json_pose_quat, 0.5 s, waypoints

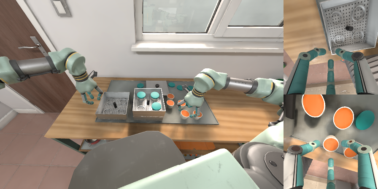R 340 -387 806, 0 1 -100, -42 -91 -1, 64, tips 0 -40 146, 35 20 146, -35 20 146. L 525 142 879, 0 0 -100, 1 -100 0, 30, tips 0 23 147, 20 -12 147, -20 -11 146. Base. Camera 102 -24 1299, 66 -19 -73, -28 -96 0
{"right": {"position": [0.340, -0.387, 0.806], "rotation": [0.004, -0.976, 0.218, 0.001], "gripper": 0.064, "thumb": [0.000, -0.040, 0.146], "index": [0.035, 0.020, 0.146], "middle": [-0.035, 0.020, 0.146]}, "left": {"position": [0.525, 0.142, 0.879], "rotation": [0.001, 1.000, 0.004, -0.002], "gripper": 0.030, "thumb": [0.000, 0.023, 0.147], "index": [0.020, -0.012, 0.147], "middle": [-0.020, -0.011, 0.146]}, "base": [0.000, 0.000, 0.000]}

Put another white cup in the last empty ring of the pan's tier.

{"right": {"position": [0.340, -0.385, 0.777], "rotation": [0.000, -0.976, 0.217, 0.001], "gripper": 0.063, "thumb": [0.000, -0.038, 0.146], "index": [0.033, 0.019, 0.146], "middle": [-0.033, 0.020, 0.146]}, "left": {"middle": [-0.020, -0.011, 0.147]}}
